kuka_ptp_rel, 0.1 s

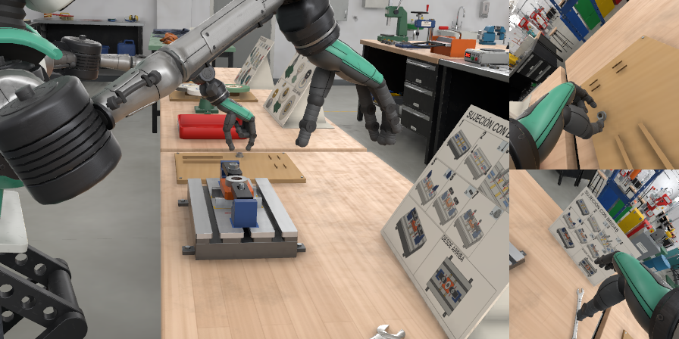R joints 112 90 -73 112 -93 83 -158, 468 -400 258, 0 1 -100, 100 0 0, 96, tips 15 -12 123, 21 106 124, 4 106 125, -13 107 122, -28 104 102. L joints 97 57 -98 56 108 -46 -23, 666 440 31, 1 0 -100, -96 27 -1, 17, tips 15 -25 124, 15 -70 126, 6 -43 74, -10 -40 66, -21 -39 60. Torso joints 204. Base. Camera 32 -1099 437, 39 88 -27, 92 -39 4

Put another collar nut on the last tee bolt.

R: PTP_REL {A1 -0.02, A2 -0.05, A3 -0.02, A4 -0.06, A5 -0.02, A6 -0.02, A7 -0.01}
L: PTP_REL {A1 -0.39, A2 -0.21, A3 0.13, A4 -0.32, A5 0.11, A6 0.21, A7 -0.22}
